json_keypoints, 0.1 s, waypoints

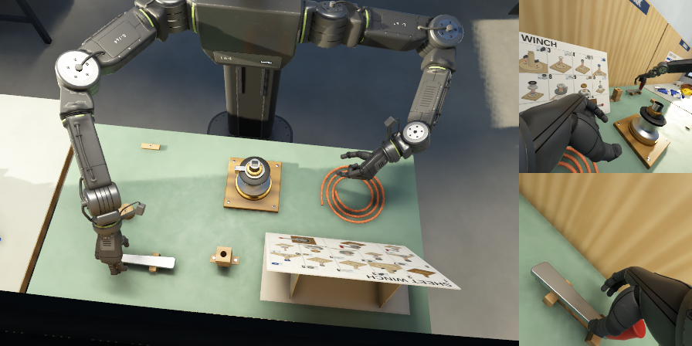R 687 -270 865, 0 0 -100, 100 7 0, 47, tips 13 9 105, 20 69 105, 5 69 105, -9 34 55, -18 33 50. L 398 292 950, -21 -79 -57, -97 26 -1, 25, tips 13 -13 105, 13 -65 106, 6 -37 62, -8 -34 55, -18 -33 50. Camera 840 64 1819, -41 0 -91, -9 100 4
{"right": {"points": [686.7, -269.9, 985.4, 653.1, -272.1, 865.4, 720.0, -267.6, 865.4], "thumb": [12.7, 9.4, 104.7], "index": [19.8, 69.0, 105.4], "middle": [4.8, 69.1, 104.9], "ring": [-8.6, 34.3, 55.4], "little": [-18.2, 32.7, 50.2]}, "left": {"points": [422.7, 387.4, 1018.1, 375.7, 297.9, 949.6, 419.5, 286.2, 949.9], "thumb": [12.8, -13.2, 104.6], "index": [12.7, -65.5, 105.5], "middle": [5.5, -36.8, 62.0], "ring": [-8.0, -33.5, 55.4], "little": [-18.2, -32.7, 50.1]}}

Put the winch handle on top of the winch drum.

{"right": {"points": [687.4, -267.7, 981.7, 654.5, -270.1, 861.6, 721.5, -265.5, 861.9], "index": [19.8, 68.3, 105.4], "middle": [4.8, 69.1, 105.8], "ring": [-8.6, 34.3, 55.5], "little": [-17.9, 32.6, 50.2]}, "left": {"points": [422.6, 387.5, 1018.1, 375.1, 298.1, 949.6, 419.9, 286.2, 949.9], "thumb": [12.9, -12.5, 104.5], "index": [12.8, -65.6, 105.5], "middle": [5.5, -36.8, 61.5], "little": [-18.1, -32.7, 50.2]}}
